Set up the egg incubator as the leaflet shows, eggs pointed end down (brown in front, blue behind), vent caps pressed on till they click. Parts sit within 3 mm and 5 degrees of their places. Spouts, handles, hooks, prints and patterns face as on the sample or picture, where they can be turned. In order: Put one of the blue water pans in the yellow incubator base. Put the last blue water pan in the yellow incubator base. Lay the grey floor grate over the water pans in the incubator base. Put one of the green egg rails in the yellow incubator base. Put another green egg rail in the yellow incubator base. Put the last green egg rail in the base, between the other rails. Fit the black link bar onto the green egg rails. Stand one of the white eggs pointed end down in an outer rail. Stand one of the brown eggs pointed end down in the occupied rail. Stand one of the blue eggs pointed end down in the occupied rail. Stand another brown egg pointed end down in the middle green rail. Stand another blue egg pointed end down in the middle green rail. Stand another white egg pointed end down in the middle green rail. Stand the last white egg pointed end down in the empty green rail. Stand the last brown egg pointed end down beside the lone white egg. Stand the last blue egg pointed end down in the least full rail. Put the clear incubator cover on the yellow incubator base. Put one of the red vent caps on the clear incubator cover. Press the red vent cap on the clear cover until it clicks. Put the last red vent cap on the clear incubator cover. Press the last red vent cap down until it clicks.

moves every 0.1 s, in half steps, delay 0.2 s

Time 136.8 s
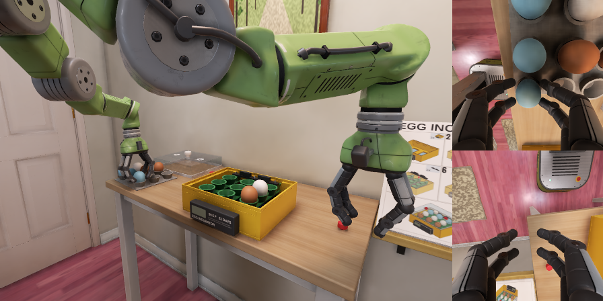C512 R562551336500600500427500568031t518476647i518523647m482524647r482476647e491490306 L420573452512599490565500576039t518527647i518472646m482472646r482527646e411491383

Lt500495500i500510500m500510500r500496500
Lt500495500i500504500m500504500r500496500
Lt500495500i500504500m500504500r500496500
Lt501500500i500499500m500499500r500496500
Lt500498499i500501500m500501500r500499500
Lt500494498i500507498m500507498r500495498
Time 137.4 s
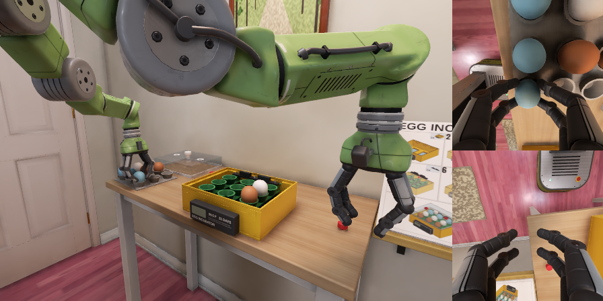C512 R562551336500600500427500568031t518476647i518523647m482524647r482476647e491490306 L420573452512599491565500576027t518522647i518479647m482479647r482522646e411491383

Lt500491497i500512496m500512496r500491497
hold
L499494498
L499478498m500509497
L500456500
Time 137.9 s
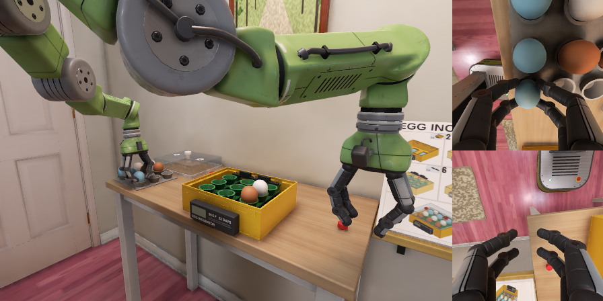C512 R562551336500600500427500568031t518476647i518523647m482524647r482476647e491490306 L420573452511599490565500576024t519520646i518480646m482481646r482519646e411491383

L507432495499502498500
L518418490497506499500
L548424480498518501500t499491497i500512496m500511496r500490497
L577442467500530500500t499490497i500513496m500513496r500489497
L595462457500536500500i500514495r500488496
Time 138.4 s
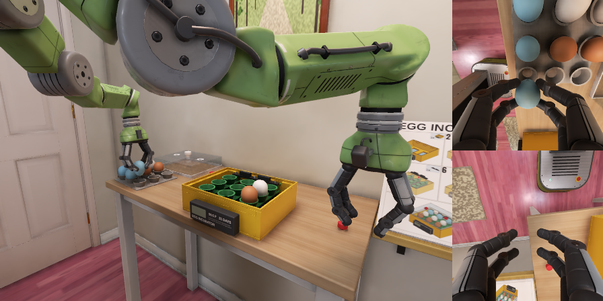C512 R562551336500600500427500568031t518476647i518523647m482524647r482476647e491490306 L422560451512599490566499575023t519520646i518481646m482481646r482519646e411487381

L599474458499538498500
L603482456497540499500m500513495
L603486456497540499500
L603486456499540498500
L604484458499540498500
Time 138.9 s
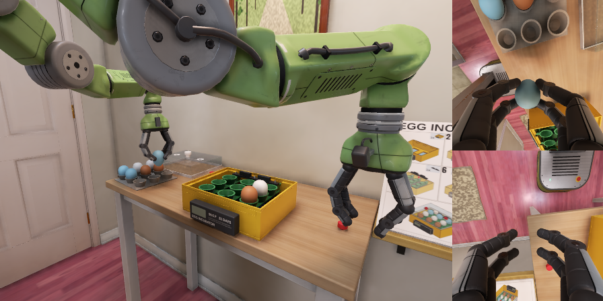C512 R562551336500600500427500568031t518476647i518523647m482524647r482476647e491490306 L445550442507599487586500551022t518520646i518481646m482482646r482519646e413484378

L603484456499540498500e531488517
L603484456499540498500e536486519
L603484456499540498500
L603486456499540498500
L605486455499540498500
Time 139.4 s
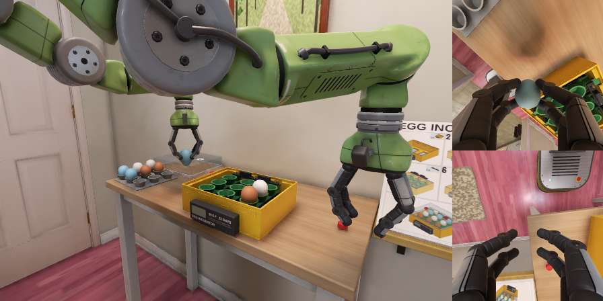C512 R562551336500600500427500568031t518476647i518523647m482524647r482476647e491490306 L472547431502599485598501518022t518520646i518481646m482482646r482519646e420482381

L605484455499540498500
L603484456499538498500
L604484458499540498500
L602484459499540498500
L603484456501540497500
